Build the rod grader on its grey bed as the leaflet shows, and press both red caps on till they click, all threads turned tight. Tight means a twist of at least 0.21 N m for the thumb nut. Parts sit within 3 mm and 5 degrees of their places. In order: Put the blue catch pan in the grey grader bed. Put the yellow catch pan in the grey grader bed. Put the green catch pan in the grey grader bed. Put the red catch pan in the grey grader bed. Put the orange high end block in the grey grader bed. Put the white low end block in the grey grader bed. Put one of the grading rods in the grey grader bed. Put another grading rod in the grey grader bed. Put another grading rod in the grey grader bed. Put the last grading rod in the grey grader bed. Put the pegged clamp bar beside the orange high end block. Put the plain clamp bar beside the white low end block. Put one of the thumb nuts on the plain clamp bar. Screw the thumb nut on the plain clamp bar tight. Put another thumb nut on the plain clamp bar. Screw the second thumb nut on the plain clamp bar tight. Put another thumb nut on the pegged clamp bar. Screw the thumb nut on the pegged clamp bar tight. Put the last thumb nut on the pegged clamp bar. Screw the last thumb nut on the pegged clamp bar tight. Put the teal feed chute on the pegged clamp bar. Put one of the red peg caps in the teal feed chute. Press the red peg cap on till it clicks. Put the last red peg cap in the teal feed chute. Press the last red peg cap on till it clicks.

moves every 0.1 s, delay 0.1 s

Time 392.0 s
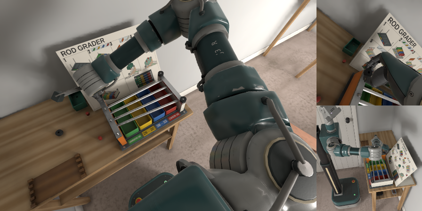C559 R435626340499600500447499585021t516527624i524562626m506564625r490543556l478542551e521544344 E468559

Rt500513497m500494498
Rt500515496i499494498m500493497
Rt500516496i499493498
R500502499500504500500t500519495i499492497m500491497
R500502499500523500500t500521494i499491497m500491497
R500502500500544500500t500522493m500490496
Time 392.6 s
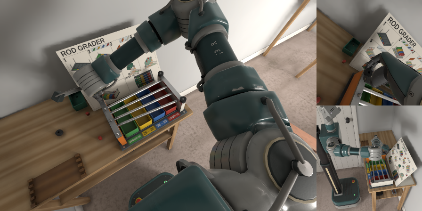C559 R434626341498600500448499586021t515527625i524561626m506564625r490543556l478542551e521544344 E468559

R500502500500554499500t501522493
R501502500500556499500t502521494
R501502499500556500500
R501502499500556500500
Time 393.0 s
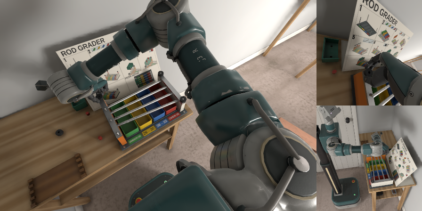C559 R435627341498600500528500596020t514527624i524560625m507564625r490543556l478542551e502552339 E468559

R501502498500556499500
R501502498500556499500
R501502498500556499500t504522493
R501502498500557500500
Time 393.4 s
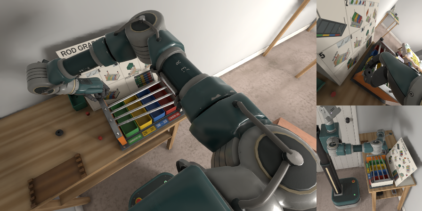C559 R435627341499600501590500544020t514527624i524560625m507564625r490543556l478542551e491560334 E468559

R500501498500557500500e482487489
R500501498500556500500e488483493
R500501498501556501500
R500501498500556501500
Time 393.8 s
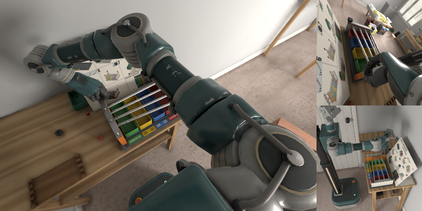C559 R436625341500600502593500464020t515528624i525561625m507565625r490543556l478542551e488557332 E468559

R500502498499556501500
R500502498499552501500t502515496i498493498m499491497
Rt500505499i499498499m500497499
R499501499500500500500t500499500i500501500m500501500
